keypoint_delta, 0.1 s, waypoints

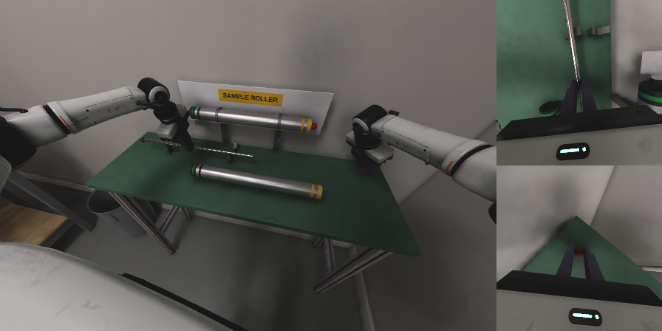R 440 437 438, 48 85 19, 35 2 -94, 23. L -240 420 538, 6 95 30, 22 -31 93, 11. Base. Camera 479, 0 70 71, 100 0 0

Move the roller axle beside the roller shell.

R508472472438525477423530495 L442491474497504488502497509 B500500500
